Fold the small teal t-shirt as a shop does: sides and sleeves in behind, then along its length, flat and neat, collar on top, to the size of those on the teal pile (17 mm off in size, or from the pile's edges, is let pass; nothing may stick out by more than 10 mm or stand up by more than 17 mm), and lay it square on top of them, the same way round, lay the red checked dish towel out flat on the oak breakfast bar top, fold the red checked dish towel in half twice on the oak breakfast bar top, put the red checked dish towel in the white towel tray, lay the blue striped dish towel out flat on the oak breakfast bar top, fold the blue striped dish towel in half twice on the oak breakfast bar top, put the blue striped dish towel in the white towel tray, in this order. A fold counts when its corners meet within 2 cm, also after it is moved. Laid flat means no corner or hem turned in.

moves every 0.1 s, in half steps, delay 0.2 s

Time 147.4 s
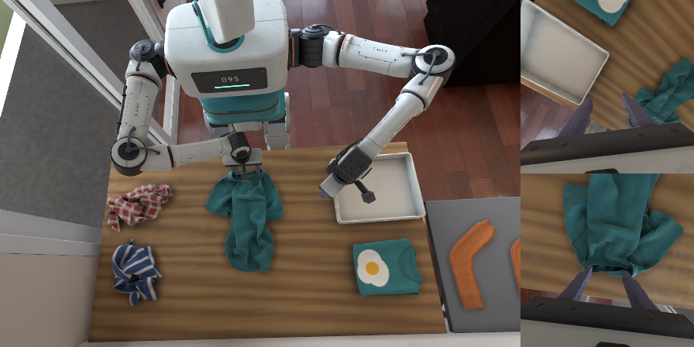C572 R469760335500600499400500496062e403663314 L539727306496600505423501436066e591650358

R452480461502500500500 L458518485498524500500
R447482456 L456518485498522500496e472492465
R447480456 L455518483498522500500
R448480458 L456518485498522500497
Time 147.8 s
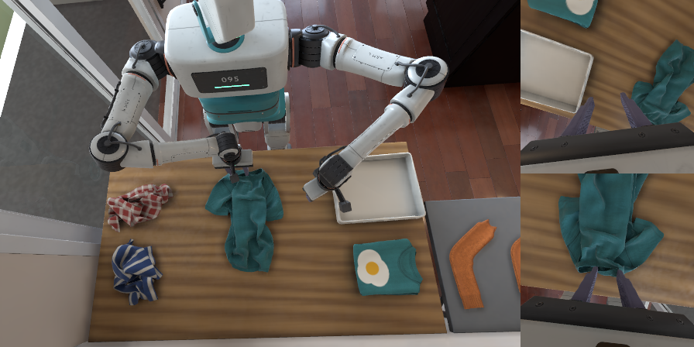C572 R461754329500600500400500496045e394660315 L531730303498600504413500450059e587649352

R448482458 L456520485498522500500
R447482456 L456520485498522498496
R447482456 L456518485498522498500
R447480456 L456518485496522501496
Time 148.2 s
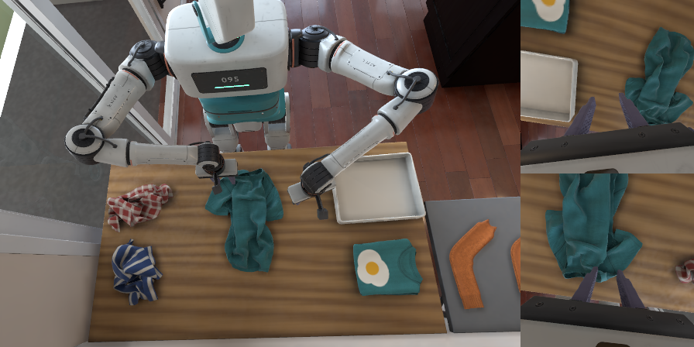C572 R448749318500600500400500496045e377656321 L520735300499600503405500468052e578649342

R447480456e458486524 L458520485496522501500
R450482458 L458520485498522500497
R448482458 L456518485498522500500
R448482458 L456518485498522498500
